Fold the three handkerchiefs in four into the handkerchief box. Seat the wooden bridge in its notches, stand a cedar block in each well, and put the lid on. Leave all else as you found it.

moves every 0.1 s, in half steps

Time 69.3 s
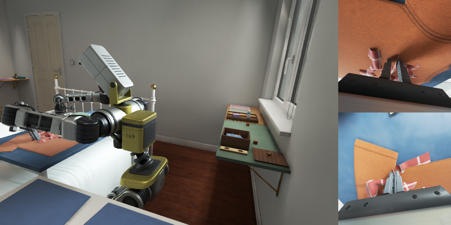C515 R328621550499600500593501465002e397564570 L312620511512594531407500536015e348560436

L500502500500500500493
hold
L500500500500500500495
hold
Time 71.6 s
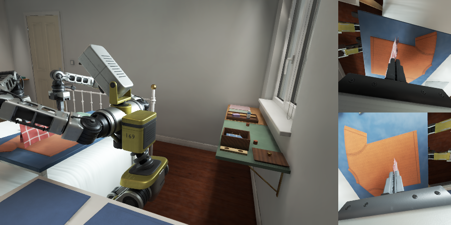C515 R347581519500600500593500464002e400542564 L329580473507598519406500535002e361539399

R513498479 L513498479
L505500494
R500500500
hold
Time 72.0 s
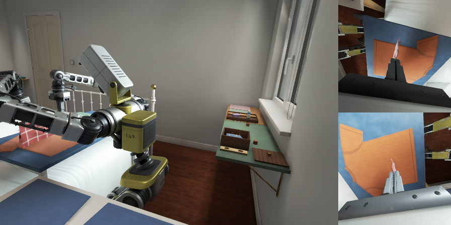C515 R349580514500600500593500464002e399541563 L331579469507598519406500535002e362539396

hold
hold
hold
hold
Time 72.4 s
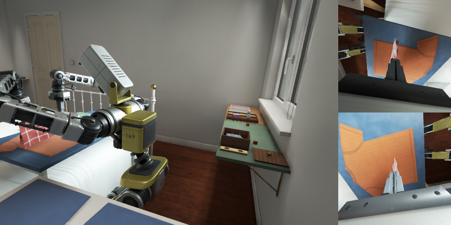C515 R349580514500600500593500464002e399541563 L331579469507598519406500535002e362539396

hold
hold
B500500504
B498500512
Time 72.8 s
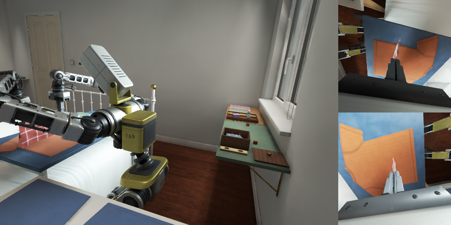C515 R349580514500600500594500465002e399541563 L331579468507598519406500535002e362539396

B496500523
R499500498 L499500498 B495500533
R499500498 L499500498 B494500543
R499500498 L499500498 B493500552
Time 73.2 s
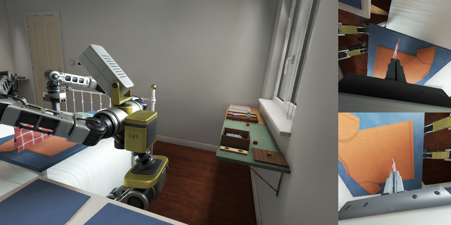C515 R347580503500600500597500474002e393541557 L334579456505598519403500526002e372539387

L501500498 B491499560
B490499566
B490499571
R499500498 B490499575
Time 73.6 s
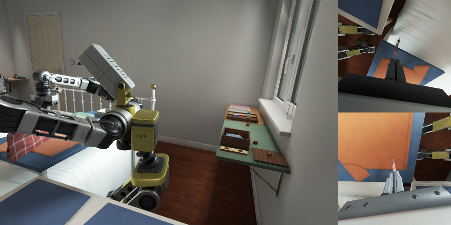C515 R348580480500600500600500494002e382541542 L345579431501598520400500506002e396539371

B489499578
L502498499 B489500578
B489500577
L500500500 B489499574
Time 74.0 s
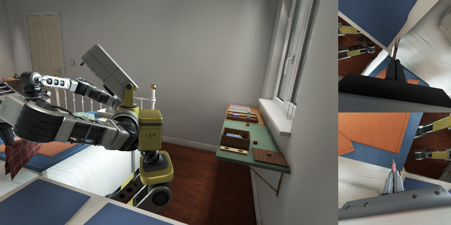C515 R355580454500600500598500518002e373541521 L364579405497598520402500482002e427539359

B490499571
B491499565
B492499558
B493500551
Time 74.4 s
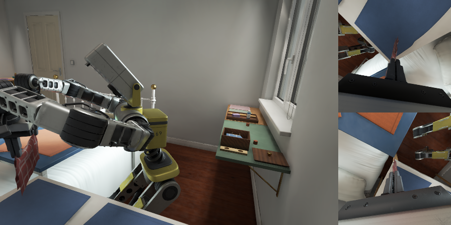C515 R364580435500600500594500535002e370541503 L382579389493598519407500464002e455539356

B494500542
B495500532
R499500502 L498500501 B497500521
L496500501 B498500511
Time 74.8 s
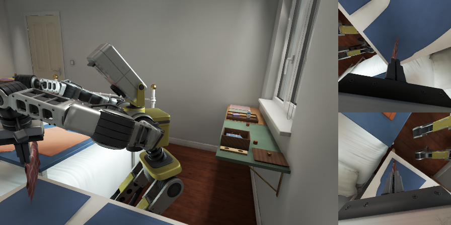C515 R372580424500600500589500546002e369541494 L395579381491598518411500454002e470539356

R499500502 B498500505
R499500502 L499500502 B494500506
B488500513
B482500521
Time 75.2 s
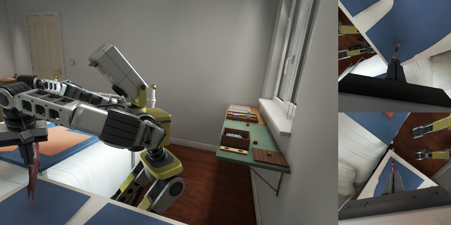C515 R376580423500600500587500549002e371541493 L400580380491598518413500451002e475539357

B476499529
R502500499 L502500499 B470499535
B464499541
B459498547
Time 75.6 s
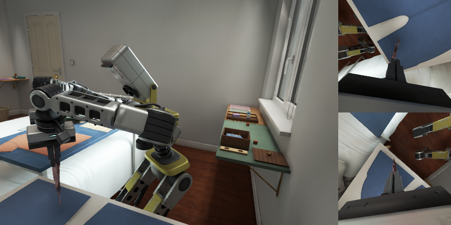C515 R393580420500600500582500558002e381541489 L421580380489598517418500442002e498539365

L502498499 B455498553
R500500500 B451497558
L502500499 B447497563
R502498499 B443496568
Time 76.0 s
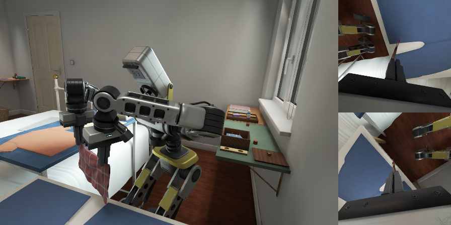C515 R423580419500600500570500571002e398541485 L457580384486598514430500429002e536539383

B439496571
B436496574
B434495577
B432495580
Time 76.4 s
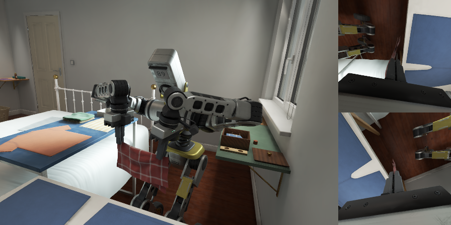C515 R460580426500600500552500585002e422541484 L502580400483598511448500415002e579539417

L501498502 B431495582
B430495582
B430494582
B430494582
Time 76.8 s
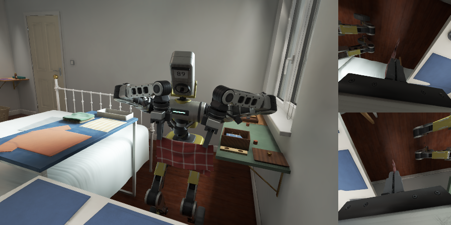C515 R499580443500600500529500596002e447541490 L546579429481598506471500404002e616539464

B430495582
B431495581
L500500500 B433495579
Le499492502 B436495576
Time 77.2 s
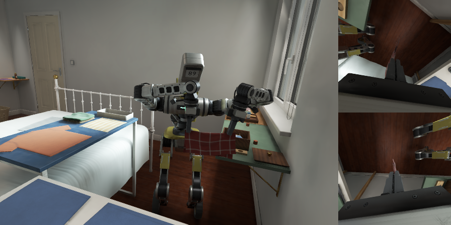C515 R532580469500600500505500600002e469541501 L581579467480598501496500400002e639539518

B439496572
B442496569
B445497565
B448497560
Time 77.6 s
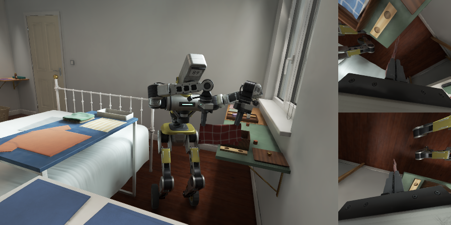C515 R551580493500600500485500599002e486541515 L600579501480598497515500401002e648539568

L499500498 B453498555
B458498550
R499502498 B463498544
B468499538
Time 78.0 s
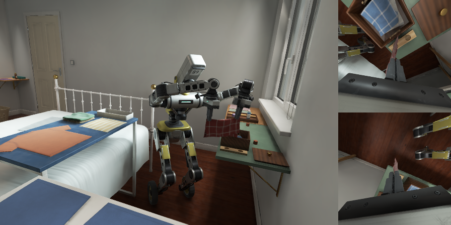C515 R566580520500600500468500595002e496541528 L612579536481598494532500405002e648539605

R498500499 L498500499 B473500531
B479500524
B485500517
R497500497 L499500496 B491500510
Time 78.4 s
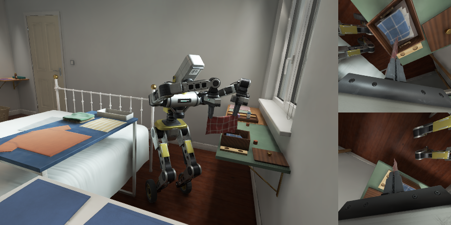C515 R570580532500600500461500592002e500541534 L615579552482598492540500408002e645538624

R499502498 B497500505
B502500507
B505500516
B507500528
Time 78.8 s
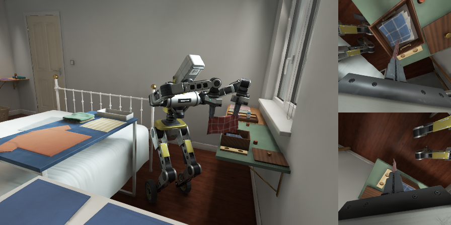C515 R573580533500600500458500591002e503541533 L617579554482598492542500409002e646538627

L501500502 B510500539
B512500549
R502500499 L502502501 B514501557
B516501564
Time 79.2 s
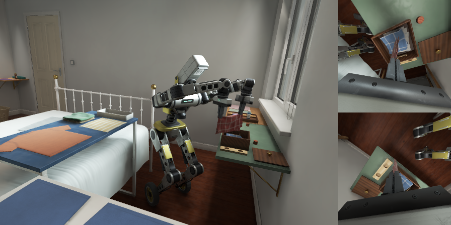C515 R589580537500600500445500584002e520541527 L630579564483598489555500417002e648538640

B518501569
L500500500 B519501573
R501500502 B519502576
B520502578
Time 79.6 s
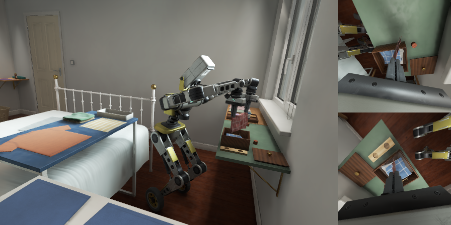C515 R610580545500600500430500572002e548541522 L646580579486598486570500429002e648539660

B520501577
B519501574
B518501570
B516501565
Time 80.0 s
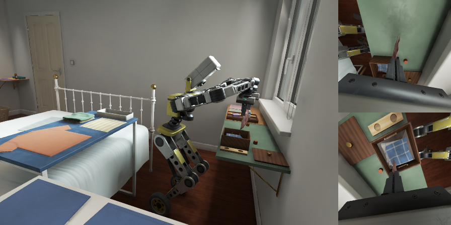C515 R636580562500600500414500551002e578541523 L661579604490598483586500449002e643539681

B514501558
B512501549
R499500498 B511501540
B508500530
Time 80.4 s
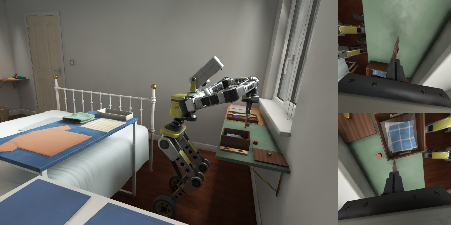C515 R647580574500600500408500538002e597541527 L666580620492598481592500462002e637539694

L499500498 B505500519
hold
R499498498 L501500498
L501500498
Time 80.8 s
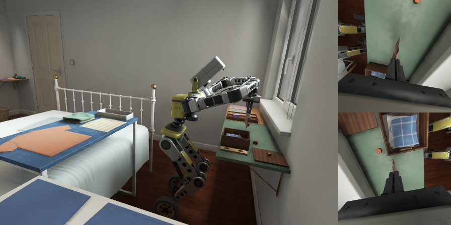C515 R651580578500600500406500534002e601541529 L667580624493598481594500466002e635538696

hold
hold
hold
hold
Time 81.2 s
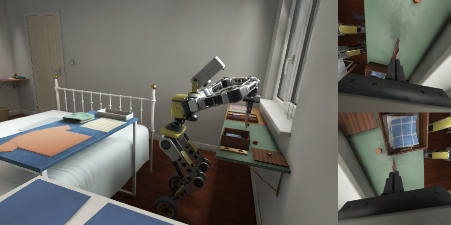C515 R651580578500600500406500534002e601541528 L667580624493598481594500466002e635538696

hold
R502520508 L502520508
R505542517 L505542517
R508566525 L508564527
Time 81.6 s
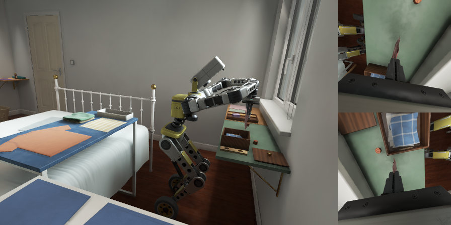C515 R651583579500600500406500534002e602543529 L668583625493598481594500466002e636541698

R503580530 L504580532
R483586532 L485588532500502500500
R462584533 L461586531e482534543
R446578527 L444578530e474528546
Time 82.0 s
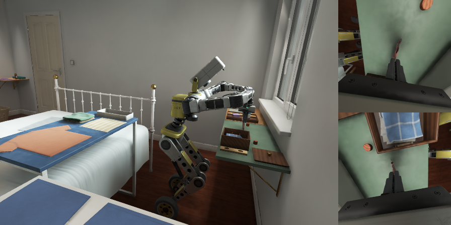C515 R648603587500600500406500534002e605551529 L665603633493598481594500465002e633549706

R436574524 L437572526
R434572522 L434572524
R434568524 L434570524
R443560520 L441560520
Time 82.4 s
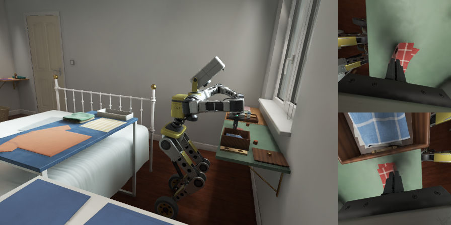C515 R635617592500600500406500534002e605558526 L652617638493598481594500465002e627556715

R453548517 L453548517
R457540515 L459540515
R460534514500500500525 L460534514500500500525
R476520510 L476520510
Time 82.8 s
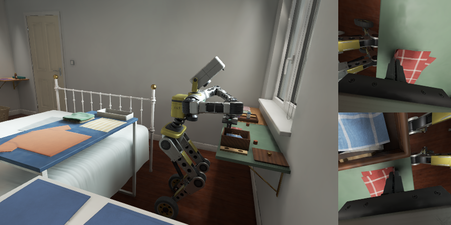C515 R624628596500600500406500534013e606562527 L640628642493598481594500465010e623561720

R492506502
hold
R498496501 L498494501
R483470507 L483470505
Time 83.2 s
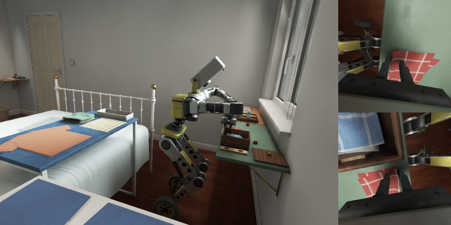C515 R622629596500600500406500534027e606562527 L639628642493598481594500465027e622562721

R472444513500498500500 L471444515500500500504
R496446520500482500500 L492442534
R529464525500462500503 L526452551500500500503
R549474531501450502500 L547452565
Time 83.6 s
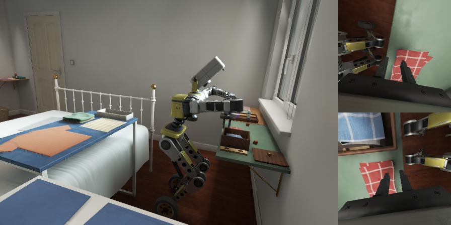C515 R622619600500600500402500520027e607557530 L639617649494598481594500466034e615564726

R554476534500442500507 L549448571500500500503
R547484530500440500500 L546452568
R537490524500440500506 L541458559
R529496520500440500500 L530468543
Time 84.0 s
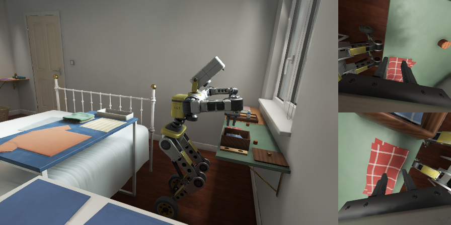C515 R633615607499600500403499476040e610558538 L649606664493598480594499466037e608566730

R522500518499440498506 L520480530
R522502516501440498500 L510490514
R522502516502440499506
R522504516500442500500
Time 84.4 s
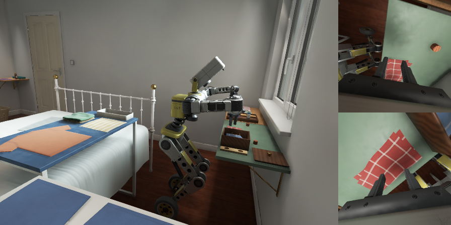C515 R637615610500600500420500440052e611560543 L651603668493598481594500466037e608566730

R520506517500442500505
R519506515500446500500
R517504514500452500500
R512502511500464500500
